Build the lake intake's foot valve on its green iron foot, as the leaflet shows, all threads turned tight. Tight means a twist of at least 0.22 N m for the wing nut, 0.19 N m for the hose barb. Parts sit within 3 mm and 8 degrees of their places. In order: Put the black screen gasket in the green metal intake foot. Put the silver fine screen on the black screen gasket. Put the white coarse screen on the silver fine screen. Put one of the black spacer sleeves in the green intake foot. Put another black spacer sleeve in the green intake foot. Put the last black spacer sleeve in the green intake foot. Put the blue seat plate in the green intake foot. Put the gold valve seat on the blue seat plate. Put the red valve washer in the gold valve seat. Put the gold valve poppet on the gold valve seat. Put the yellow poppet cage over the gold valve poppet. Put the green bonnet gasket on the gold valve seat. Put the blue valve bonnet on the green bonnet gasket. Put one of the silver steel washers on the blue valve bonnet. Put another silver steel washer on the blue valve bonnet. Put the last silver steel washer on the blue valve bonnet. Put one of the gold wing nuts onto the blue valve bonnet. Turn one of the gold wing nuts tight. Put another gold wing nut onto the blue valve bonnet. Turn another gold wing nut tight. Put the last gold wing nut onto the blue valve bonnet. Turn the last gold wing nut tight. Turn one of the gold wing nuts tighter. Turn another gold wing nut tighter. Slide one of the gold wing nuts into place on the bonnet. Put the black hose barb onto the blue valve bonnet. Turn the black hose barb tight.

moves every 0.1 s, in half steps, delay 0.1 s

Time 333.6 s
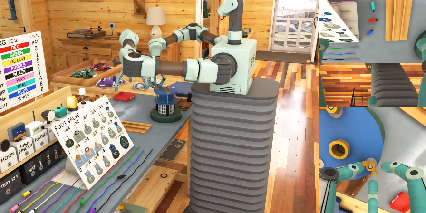C522 R496657741500600500409500541035t500475646i522513646m478513646e558581772 L465631659500600500488500599142t500588644i576456643m424456643e476587591

R513496498500628500500t500498500i502501501m497502501
R510496495502636501500t500496501
R509498492500638500500t500497501
R507498490500638500500t500497501
R507498490500638500500
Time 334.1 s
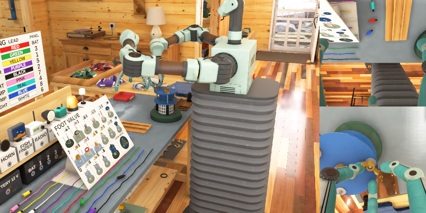C522 R498657742500600500474500596034t500475646i521512646m478513646e560584774 L465631659500600500488500599142t500588644i576456643m424456643e476587591

R507498490500638500500e501530504
R505496491502640501500e496530501
R503498490502640501500
R500498492502638501500
R500498492499638502500
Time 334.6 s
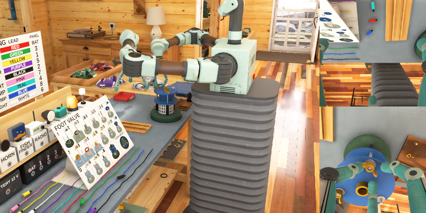C522 R500657740500600500568500573035t500474647i522512646m478513646e560589775 L465631659500600500488500599142t500588644i576456643m424456643e476587591

R500498492499638502500
R500498492500640500500
R500498492500640500500
R500498494500640500500t500500501
R500498494500638500500t500501500
